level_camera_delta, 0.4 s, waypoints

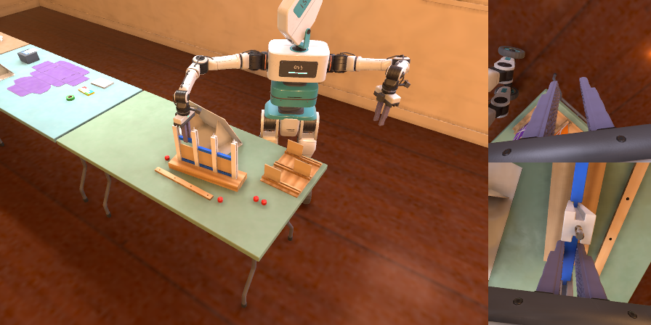R -300 1124 1454, 0 100 0, -43 0 -90, 17. L 677 972 1410, 0 100 0, 33 0 -94, 32. Base. Camera 1334, 0 66 75, 100 -1 0

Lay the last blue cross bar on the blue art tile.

R500533500500500500483 L500500500 B500500500
